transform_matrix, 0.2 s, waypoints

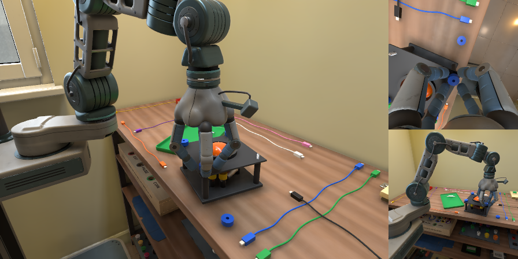R 336 -449 99, 0 0 -100, -84 54 0, 31, tips 0 -25 157, 25 0 157, 0 25 157, -25 0 157. Base. Camera 95 -787 345, 50 78 -38, 83 -55 -3
matrix: -0.538 -0.843 0.003 0.336 -0.843 0.538 0.003 -0.449 -0.004 -0.001 -1.000 0.099; gripper: 0.031; thumb: 0.000 -0.025 0.157; index: 0.025 0.000 0.157; middle: 0.000 0.025 0.157; ring: -0.025 0.000 0.157
base: 0.000 0.000 0.000

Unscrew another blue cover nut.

matrix: -0.542 -0.840 0.003 0.336 -0.840 0.542 0.003 -0.449 -0.004 -0.001 -1.000 0.099; thumb: 0.000 -0.024 0.157; index: 0.026 0.000 0.157
